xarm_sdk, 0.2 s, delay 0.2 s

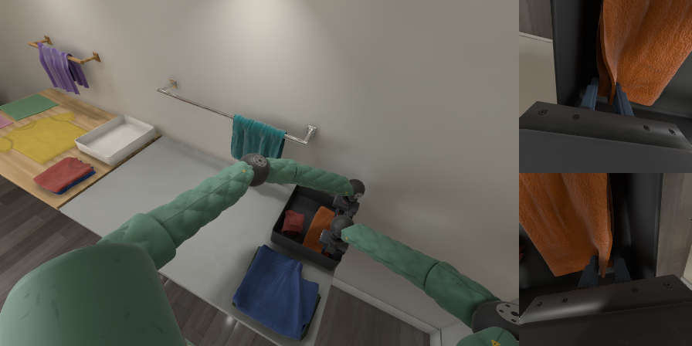R 794 8 37, 0 0 -100, 30 -95 0, 26. L 1008 75 37, 0 0 -100, -31 95 0, 26. Base. Camera 159 -78 1011, 55 46 -70, 70 -71 9
right.set_servo_cartesian([793.7, 7.6, 36.7, 180.0, 0.1, 17.6])
right.set_gripper_position(200)
left.set_servo_cartesian([1008.5, 75.4, 37.0, -179.9, 0.0, -162.2])
left.set_gripper_position(200)
base.move(0.0, 0.0, 0.0)

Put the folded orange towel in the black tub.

right.set_servo_cartesian([794.3, 3.8, 40.7, 180.0, 0.1, 17.6])
left.set_servo_cartesian([1009.0, 72.3, 40.4, -179.8, 0.0, -162.2])
base.move(0.0, -0.1, 0.0)
